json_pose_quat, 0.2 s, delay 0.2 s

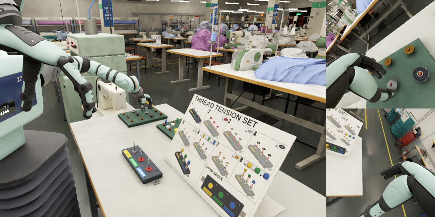R 467 -309 1225, 0 0 -100, 100 0 0, 81, tips 13 -10 103, 18 89 104, 3 90 105. L 376 622 855, 2 2 -100, -50 -87 -2, 32, tips 13 -17 105, 20 -62 105, 5 -62 105. Base. Camera 664 -575 1336, -14 92 -37, 99 15 -1
{"right": {"position": [0.467, -0.309, 1.225], "rotation": [0.001, -0.707, -0.707, 0.000], "gripper": 0.081, "thumb": [0.013, -0.010, 0.103], "index": [0.018, 0.089, 0.104], "middle": [0.003, 0.090, 0.105]}, "left": {"position": [0.376, 0.622, 0.855], "rotation": [0.011, -0.966, 0.258, -0.005], "gripper": 0.032, "thumb": [0.013, -0.017, 0.105], "index": [0.020, -0.062, 0.105], "middle": [0.005, -0.062, 0.105]}, "base": [0.000, 0.000, 0.000]}

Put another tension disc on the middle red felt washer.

{"right": {"rotation": [0.001, -0.707, -0.707, -0.001]}, "left": {"position": [0.376, 0.622, 0.843], "gripper": 0.033}}
